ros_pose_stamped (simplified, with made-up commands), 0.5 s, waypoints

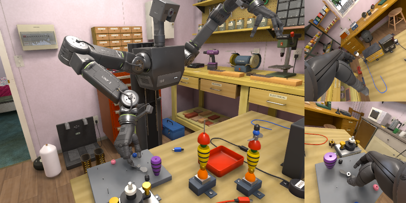R 416 -478 58, 31 13 -94, 38 -92 0, 20, tips 13 17 105, 12 61 105, 6 36 62, -8 34 56, -18 33 50. L 553 133 426, 0 0 -100, -100 0 0, 81, tips 13 10 103, 18 -89 104, 3 -90 105, -11 -90 102, -24 -88 86. Base. Camera 852 -763 419, -72 62 -31, 66 75 -5
right_pose: {position: {x: 0.4157, y: -0.4777, z: 0.0579}, orientation: {x: -0.966, y: -0.193, z: -0.168, w: 0.032}}
right_gripper: {position: 0.0196}
right_thumb: {thumb_x: 0.0125, thumb_y: 0.0167, thumb_z: 0.1046}
right_index: {index_x: 0.0123, index_y: 0.0612, index_z: 0.1054}
right_middle: {middle_x: 0.0057, middle_y: 0.0364, middle_z: 0.0620}
right_ring: {ring_x: -0.0085, ring_y: 0.0338, ring_z: 0.0556}
right_little: {little_x: -0.0181, little_y: 0.0329, little_z: 0.0499}
left_pose: {position: {x: 0.5529, y: 0.1328, z: 0.4255}, orientation: {x: 0.707, y: -0.707, z: -0.001, w: 0.000}}
left_gripper: {position: 0.0806}
left_thumb: {thumb_x: 0.0127, thumb_y: 0.0104, thumb_z: 0.1033}
left_index: {index_x: 0.0177, index_y: -0.0890, index_z: 0.1043}
left_middle: {middle_x: 0.0033, middle_y: -0.0895, middle_z: 0.1052}
left_ring: {ring_x: -0.0105, ring_y: -0.0901, ring_z: 0.1021}
left_little: {little_x: -0.0236, little_y: -0.0879, little_z: 0.0857}
base: {forward: 0.0000, left: 0.0000, turn_left: 0.000}

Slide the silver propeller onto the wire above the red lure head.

right_pose: {position: {x: 0.4227, y: -0.4749, z: 0.0359}, orientation: {x: -0.966, y: -0.193, z: -0.168, w: 0.032}}
right_gripper: {position: 0.0118}
right_thumb: {thumb_x: 0.0126, thumb_y: 0.0225, thumb_z: 0.1041}
right_index: {index_x: 0.0123, index_y: 0.0564, index_z: 0.1054}
right_middle: {middle_x: 0.0057, middle_y: 0.0363, middle_z: 0.0613}
right_ring: {ring_x: -0.0075, ring_y: 0.0338, ring_z: 0.0555}
right_little: {little_x: -0.0179, little_y: 0.0330, little_z: 0.0491}
left_pose: {position: {x: 0.5529, y: 0.1326, z: 0.4256}, orientation: {x: 0.707, y: -0.707, z: -0.001, w: 0.000}}
base: {forward: -0.0001, left: -0.0001, turn_left: 0.000}
